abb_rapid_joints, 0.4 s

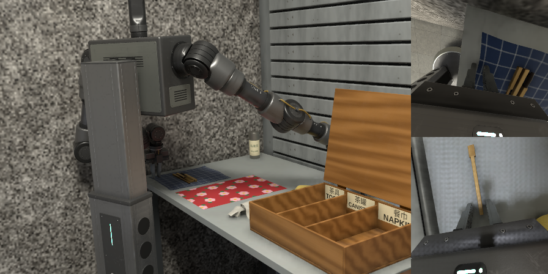R joints 41 33 -13 23 -5 -72 106, 497 -695 20, -24 -47 -85, -90 44 0, 30. L joints -7 19 -35 119 13 -104 90, 311 211 27, 6 13 -99, 90 -43 0, 16. Torso joints 874. Base. Camera -1255 -1229 639, 79 58 -21, 58 -81 -6
T_ROB_R: MoveAbsJ [41.0,32.7,-12.7,23.5,-4.9,-71.8,106.1], vmax, fine, tool0;
T_ROB_R: g_MoveTo 29.9;
T_ROB_L: MoveAbsJ [-7.1,18.9,-35.2,119.2,13.1,-104.4,89.6], vmax, fine, tool0;
T_ROB_L: g_MoveTo 15.9;
Set_torso [874.3];
Set_base [0.0,0.0,0.0];

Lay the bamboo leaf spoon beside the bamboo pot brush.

T_ROB_R: MoveAbsJ [42.0,32.2,-13.3,21.0,-4.3,-70.2,105.8], vmax, fine, tool0;
